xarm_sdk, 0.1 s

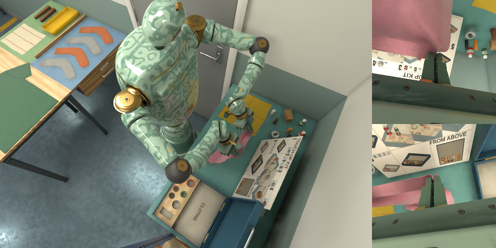R 464 -78 267, 55 0 -83, 1 -100 0, 3. L 468 79 268, 56 0 -83, 0 100 0, 3. Base. Camera 476 -451 1288, -28 34 -90, 84 54 -6
right.set_servo_cartesian([464.2, -78.2, 267.1, -180.0, -33.7, 0.3])
right.set_gripper_position(22)
left.set_servo_cartesian([468.3, 79.4, 267.9, 179.7, 34.3, 179.9])
left.set_gripper_position(21)
base.move(0.0, 0.0, 0.0)

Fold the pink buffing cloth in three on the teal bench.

right.set_servo_cartesian([475.4, -78.6, 255.6, -179.9, -33.8, 0.2])
right.set_gripper_position(39)
left.set_servo_cartesian([479.1, 80.0, 257.4, 179.8, 34.4, 179.9])
left.set_gripper_position(41)
base.move(0.0, -0.1, 0.0)
